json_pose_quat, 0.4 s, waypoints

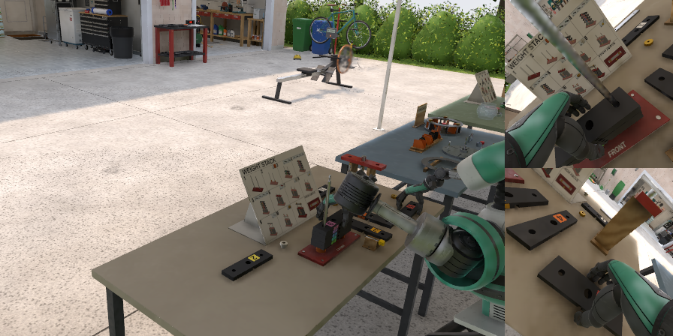R 627 -411 17, 0 2 -100, 93 38 1, 69, tips 15 5 124, 21 89 125, 4 89 125, -12 90 122, -28 91 108. L 602 94 112, -2 -2 -100, -98 -17 2, 73, tips 15 -3 125, 21 -91 126, 4 -90 125, -13 -90 122, -27 -92 108. Base. Camera -435 1266 907, 74 -56 -37, -58 -81 5
{"right": {"position": [0.627, -0.411, 0.017], "rotation": [0.008, -0.558, -0.830, -0.009], "gripper": 0.069, "thumb": [0.015, 0.005, 0.124], "index": [0.021, 0.089, 0.125], "middle": [0.004, 0.089, 0.125], "ring": [-0.012, 0.090, 0.122], "little": [-0.028, 0.091, 0.108]}, "left": {"position": [0.602, 0.094, 0.112], "rotation": [0.013, 0.766, -0.643, 0.001], "gripper": 0.073, "thumb": [0.015, -0.003, 0.125], "index": [0.021, -0.091, 0.126], "middle": [0.004, -0.090, 0.125], "ring": [-0.013, -0.090, 0.122], "little": [-0.027, -0.092, 0.108]}, "base": [0.000, 0.000, 0.000]}

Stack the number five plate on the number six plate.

{"right": {"position": [0.627, -0.411, 0.015], "rotation": [0.011, -0.561, -0.827, -0.009], "gripper": 0.058, "thumb": [0.015, 0.011, 0.124], "index": [0.021, 0.082, 0.125], "middle": [0.004, 0.082, 0.125], "ring": [-0.012, 0.083, 0.122], "little": [-0.028, 0.083, 0.109]}, "left": {"position": [0.603, 0.094, 0.111], "rotation": [0.014, 0.766, -0.642, -0.001], "gripper": 0.072, "thumb": [0.015, -0.002, 0.125], "index": [0.021, -0.090, 0.126], "middle": [0.004, -0.090, 0.126], "ring": [-0.013, -0.091, 0.122]}, "base": [0.000, 0.000, -0.001]}
